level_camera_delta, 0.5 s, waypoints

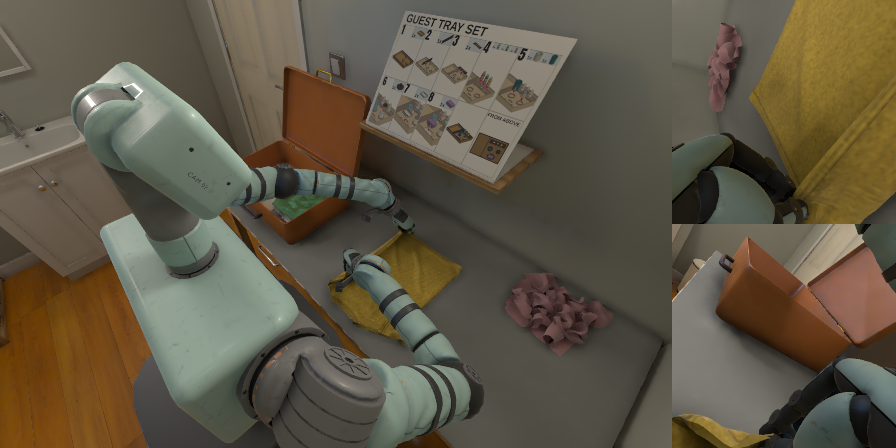R -17 763 546, -15 97 18, -21 -21 95, 0, tips 12 29 104, 18 38 104, 3 38 105. L 180 790 719, 16 91 39, -79 -12 60, 0, tips 17 -38 102, 18 -47 105, 7 -44 104. Base. Camera 836, -5 72 69, 100 7 0

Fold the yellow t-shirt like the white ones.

R534523463509500509500t506536479i496475483m502486491 L517512480512500508500t501470479i498525485m497510494 B500500500
